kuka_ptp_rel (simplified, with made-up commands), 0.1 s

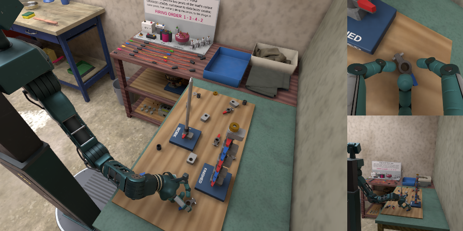R joints 106 36 78 53 -83 71, 22 -624 34, 3 -68 -73, -99 6 -9, 40, tips 0 -28 144, 30 17 152, 19 -11 99. Torso joints 546. Base. Camera -255 -682 842, 63 27 -73, 40 -91 2

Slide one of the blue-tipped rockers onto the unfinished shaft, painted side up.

PTP_REL {A1 0.02, A2 -0.13, A3 -0.72, A4 0.10, A5 0.49, A6 -0.68}
GRIP(39.9)
